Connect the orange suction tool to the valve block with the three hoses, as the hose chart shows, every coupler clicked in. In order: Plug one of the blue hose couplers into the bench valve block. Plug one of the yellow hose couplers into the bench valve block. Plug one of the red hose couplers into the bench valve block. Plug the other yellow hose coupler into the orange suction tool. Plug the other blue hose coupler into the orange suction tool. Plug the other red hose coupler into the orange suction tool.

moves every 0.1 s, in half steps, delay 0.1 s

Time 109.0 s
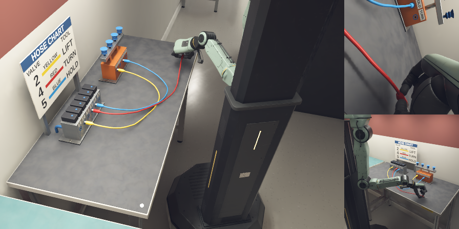C543 R522734615508583556402496520001t522540628i525568631m508553582r487549573e583695503

R461472487494464503500t503521489i504480487m500500496r500501497
R462484488494456503500t504523487i505478485m500500497r500501497
R459490488496452504500t504524486i505477484m500501497r500501497
R454494485494450505500
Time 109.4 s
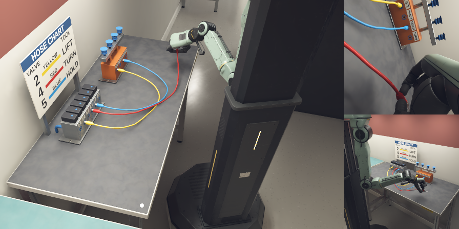C543 R514726612494584554400495497001t522540629i525568631m508553577r487550570e580695509

R450498484494450505500r500502499
R445498485494452503500
R444498483494452503500
R444498483494450505500
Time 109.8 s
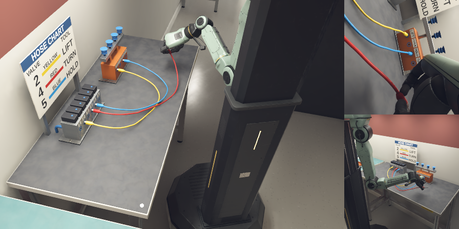C543 R502725608473585546408492461002t522540629i524568631m508554575r487552568e576695520

R444498483494450505500
R443498485493452504500
R444498486493452504500
R443498485494450503500
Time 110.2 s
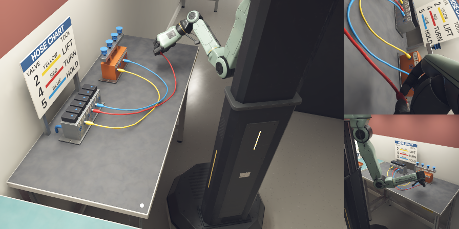C543 R489725603457585529429488431002t522540629i524568631m508554575r487552568e568692535

R444498486496452504500
R450498489496452504500
R454502491494456503500
R455506495494462503500
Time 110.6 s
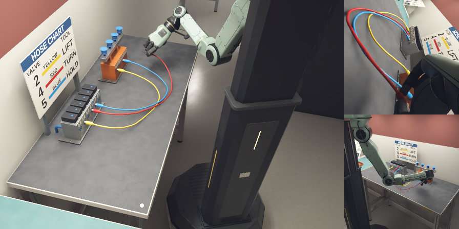C543 R476725600447584509459484410002t522540629i524568631m508554575r487552568e557686550

R453512497497474503500
R448522499500488500500
R452526501
R464522503
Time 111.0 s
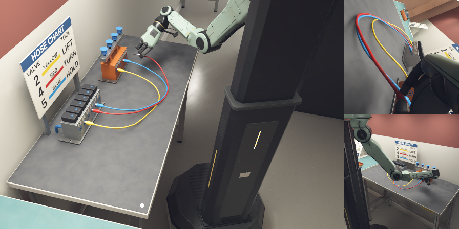C543 R465728598445584495479481404002t522540629i524568631m508554575r487552568e547677561

R477516505
R488508505
R494500503t504523487i505479485r500500499
Rt503519490i504482488m500501499
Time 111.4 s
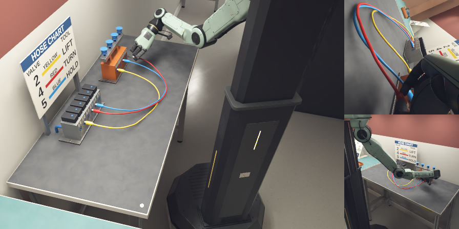C543 R459732599446584495479481404002t522540629i524568631m508554575r487552568e542674564

R499500499t502515493i503486491m500501498r499501498
Rt502511495i503489493
Rm499500500
Ri502489493m500500501r500499500
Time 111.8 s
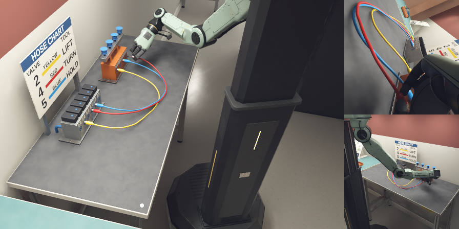C543 R459732599446584496478481404002t523540629i525568631m508555574r486553566e542674564

hold
hold
hold
R499500501
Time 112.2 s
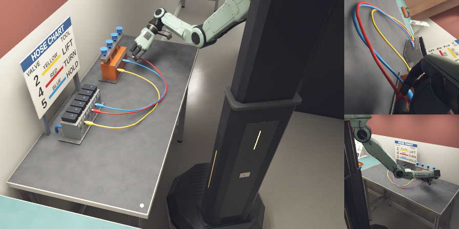C543 R459732599446584496478481404002t523540629i525568631m508555575r486552566e542674564

R497500506
R494500505
R490498504
R489498502
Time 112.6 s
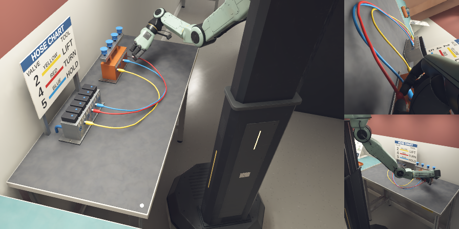C543 R458732600446584496478481404003t523540629i525568631m508555575r486552566e541673565

R490500504
R491500502
R490498501499502499500t501512494m500499501r500500501
R489496502499504496500t501514493i502486492
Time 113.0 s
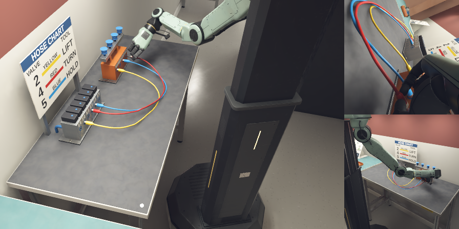C543 R456732600446584496479481404003t523540629i525568631m508555575r486552566e540671566

R494498503t502512494i502488493
Rt502512494i502489493
Rt502514493i503486492
Rt502517491i503484490
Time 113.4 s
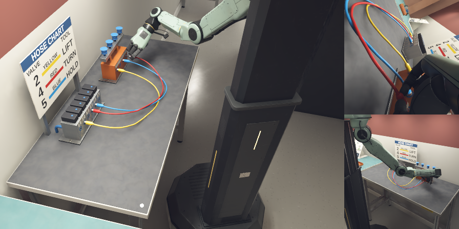C543 R454731600447585496477481405002t523540629i525568631m508554576r486552567e538670566

Rt503519490i504482488
R500500500t502515493i502485491m500501499r500500499
R499500501t502512494i502488493
R497500503t503514493i503486492
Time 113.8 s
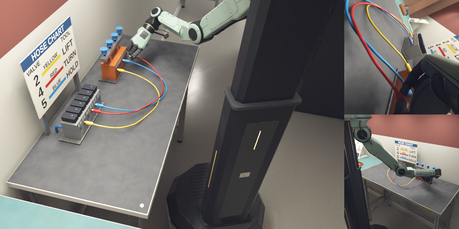C543 R455731600447585496477481405002t522540629i524568631m508554575r486552567e539670566

R497500503t503517491i504484490
R497500503t503519490i504482488m500499501r500500501
R496500501t503522488i504480486
Rt504524486i505478484
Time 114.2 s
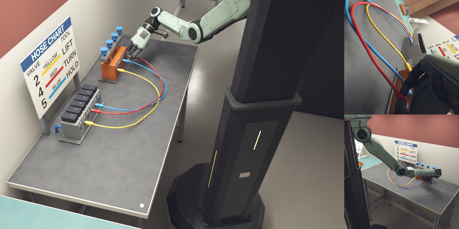C543 R454731600447585496477481405002t522540629i524568631m508555575r486552566e538670567

R496500501
R494500503501500504500
R491500502501500507500
R490500504501500507500
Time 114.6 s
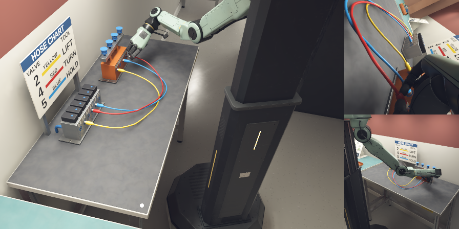C543 R454731601446584496477481405002t523540629i525568631m508554576r486552567e538670567

R486500505501500507500
R481502506502500509500
R478500506
R476500509501502504500
